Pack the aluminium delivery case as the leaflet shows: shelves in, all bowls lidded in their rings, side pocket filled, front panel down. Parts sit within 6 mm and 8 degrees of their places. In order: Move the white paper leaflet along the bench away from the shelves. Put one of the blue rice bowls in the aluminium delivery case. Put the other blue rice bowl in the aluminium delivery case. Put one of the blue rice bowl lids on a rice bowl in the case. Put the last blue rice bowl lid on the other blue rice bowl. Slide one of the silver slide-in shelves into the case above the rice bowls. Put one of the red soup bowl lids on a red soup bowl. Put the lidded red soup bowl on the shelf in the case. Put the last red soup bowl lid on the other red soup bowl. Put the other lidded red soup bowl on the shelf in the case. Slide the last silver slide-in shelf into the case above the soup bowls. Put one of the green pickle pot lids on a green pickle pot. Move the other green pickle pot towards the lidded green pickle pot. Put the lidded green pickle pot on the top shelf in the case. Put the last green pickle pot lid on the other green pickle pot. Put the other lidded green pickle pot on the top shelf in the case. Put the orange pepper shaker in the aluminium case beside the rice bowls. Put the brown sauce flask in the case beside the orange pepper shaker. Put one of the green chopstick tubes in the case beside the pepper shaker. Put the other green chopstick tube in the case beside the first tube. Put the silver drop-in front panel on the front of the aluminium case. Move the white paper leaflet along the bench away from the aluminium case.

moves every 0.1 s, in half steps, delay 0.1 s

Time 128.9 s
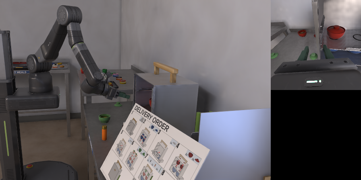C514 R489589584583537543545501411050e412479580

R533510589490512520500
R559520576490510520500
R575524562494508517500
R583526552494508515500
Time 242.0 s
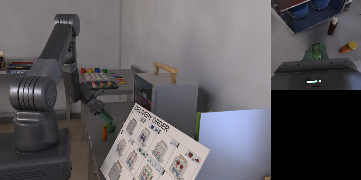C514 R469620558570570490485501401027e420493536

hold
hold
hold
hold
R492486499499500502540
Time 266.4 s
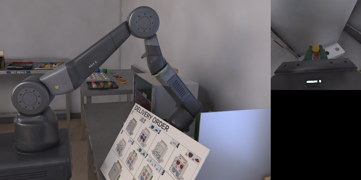C514 R544607507504550586600500495023e503490456

hold
hold
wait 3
R495498502
hold
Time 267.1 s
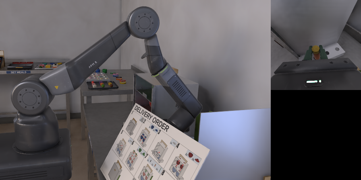C514 R544607507504550587600500495023e503491456

R496498500
hold
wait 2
R498500499
R498504499
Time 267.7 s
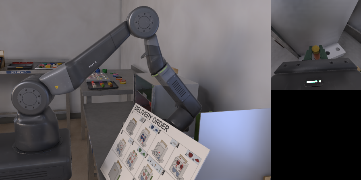C514 R544607508504550587600500495023e503490456

R498506499
R500506500
R498506499
R497508501
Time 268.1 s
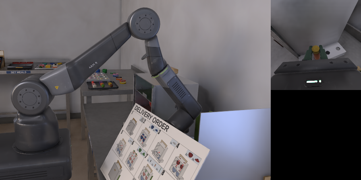C514 R544608508504550587600500495023e504491456

R497508501
R498498499
hold
hold
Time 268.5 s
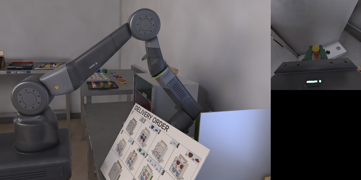C514 R544609507504550587600500495023e504492456

hold
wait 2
R499494497
R498492495
hold
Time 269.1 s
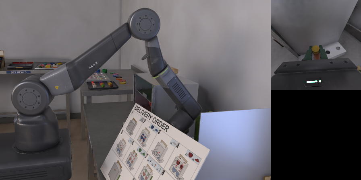C514 R544608507504550587600500495023e504492456

R498496499
hold
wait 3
R498502499
R498506499
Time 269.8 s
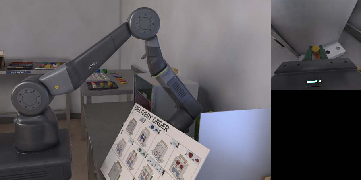C514 R543608507504550587600500495023e504491456

R500508500
R499508502
R498498499
hold
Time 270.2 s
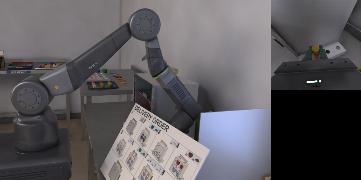C514 R544609507504550587600500495023e504492456

hold
hold
R497498501
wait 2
R498496506
R498492510
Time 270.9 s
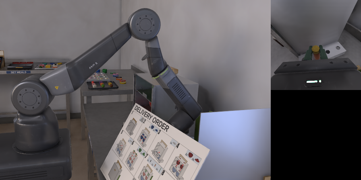C514 R544609507504550587600500495023e504492456

hold
R499496502
hold
hold
hold
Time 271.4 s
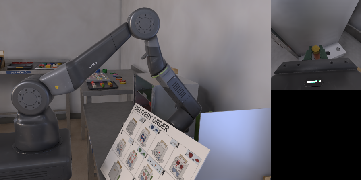C514 R544608508504550587600500495023e504491456

hold
R498500499
R498504499
R498508499
R498510499
R497510501
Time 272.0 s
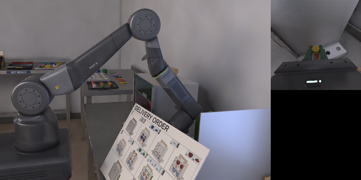C514 R544609508504550587600500496023e504492456

R497496501
hold
R498494499
hold
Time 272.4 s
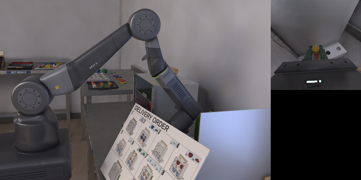C514 R544609508504550587600500495023e504492457

hold
hold
R495494496
R492490493
R494490493
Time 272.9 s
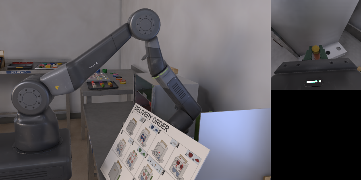C514 R543609508504550587600500495023e504492456

hold
hold
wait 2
R500500500
R500504500
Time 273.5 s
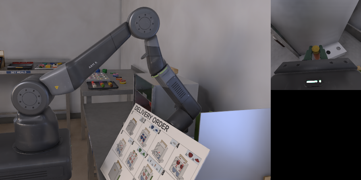C514 R543608507504550587600500495023e504491456

R497506501
R497508501
R498508499
R498498499
